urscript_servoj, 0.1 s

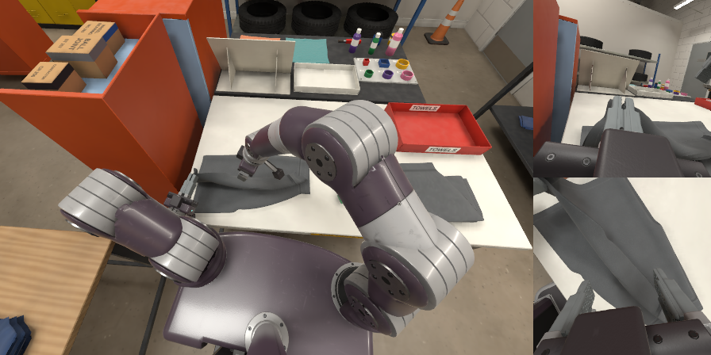R joints -47 16 35 91 2 15 -33, 380 157 200, 26 29 -92, 95 -23 19, 82. L joints 75 50 74 71 -88 -105 -16, 325 350 144, 96 -15 25, -15 -99 -1, 4. Torso joints 751. Base. Head 12 60. Camera 6 16 810, 49 10 -87, 20 -98 0
servoj([-0.8185, 0.2811, 0.6157, 1.5833, 0.0307, 0.2660, -0.5748]) # right
rq_move(32) # right
servoj([1.3109, 0.8666, 1.2852, 1.2467, -1.5338, -1.8388, -0.2782]) # left
rq_move(245) # left
set_torso([0.751])
set_base([0.000, 0.000, 0.0000])
set_head([0.2017, 1.0490])

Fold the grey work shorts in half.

servoj([-0.8590, 0.3869, 0.5554, 1.4669, 0.0221, 0.4000, -0.6379]) # right
servoj([1.3109, 0.8671, 1.2847, 1.2459, -1.5352, -1.8394, -0.2777]) # left
rq_move(250) # left
set_base([0.000, 0.000, 0.0001])
set_head([0.1995, 1.0485])
